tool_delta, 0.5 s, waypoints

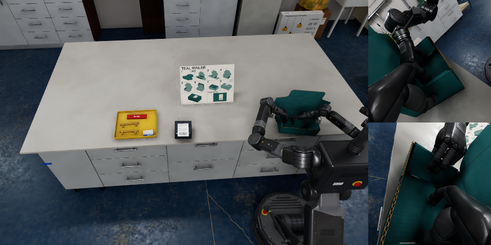R 849 1449 1214, -1 100 1, -89 -1 45, 66, tips 13 3 124, 23 84 125, 6 85 125, -10 41 65, -22 39 59. L 709 1416 1214, 20 98 -1, -97 20 12, 23, tips 15 -31 123, 23 -69 124, 6 -69 124, -10 -41 62, -22 -40 57. Base. Camera 1466, 0 76 65, 100 0 0

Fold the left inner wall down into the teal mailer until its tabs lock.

R502498518501501500498t502505501i501503500m500502501r500500499l500500500 L500501502500502500477t505461482i498516496m499515495r500497496l500500496 B500500500
